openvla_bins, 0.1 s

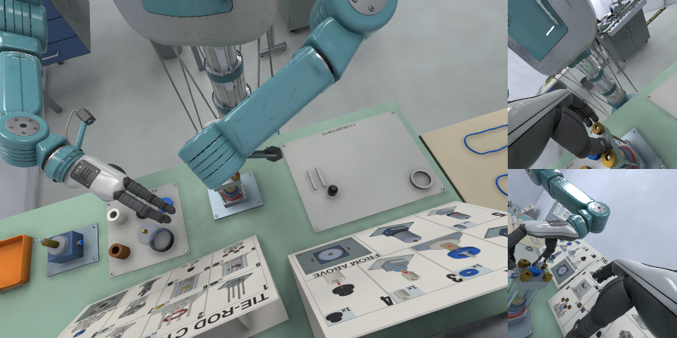R -187 58 512, 55 46 70, 67 27 -69, 96, tips 15 -12 123, 21 106 124, 4 106 125. L -55 -27 585, 10 43 90, 32 84 -44, 32, tips 15 -22 124, 21 -68 125, 4 -70 125. Base. Camera 669, -10 -43 -90

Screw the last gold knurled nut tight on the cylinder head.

128 128 128 128 128 128 255 128 128 128 128 128 128 128 128 128 128 128 128 128 128 128 72 128 126 127 128 128 128 128 128 128 128 128 128
